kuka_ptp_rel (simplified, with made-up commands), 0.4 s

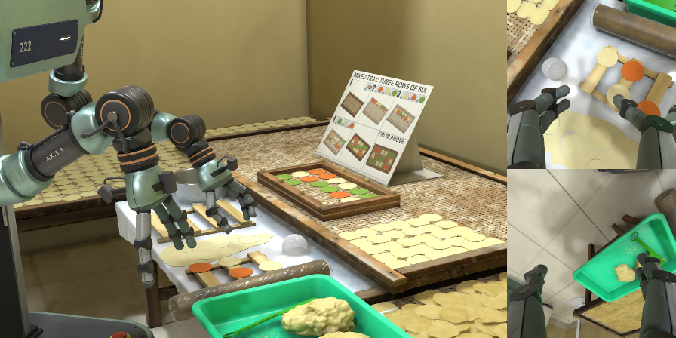R joints 3 6 117 6 -108 -87, 452 -260 229, 20 0 -98, 0 100 0, 126, tips 0 -75 146, 12 74 147, -12 74 147. L joints -25 12 112 15 -56 71, 396 266 100, 50 -9 -86, -36 -93 -11, 63, tips 0 40 146, 12 -39 146, -12 -39 147. Torso joints 497. Base. Camera 885 -1208 653, -28 92 -27, 96 28 -5

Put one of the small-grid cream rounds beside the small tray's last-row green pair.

L: PTP_REL {A1 1.30, A2 -10.30, A3 -7.26, A4 -4.62, A5 4.57, A6 -9.33}
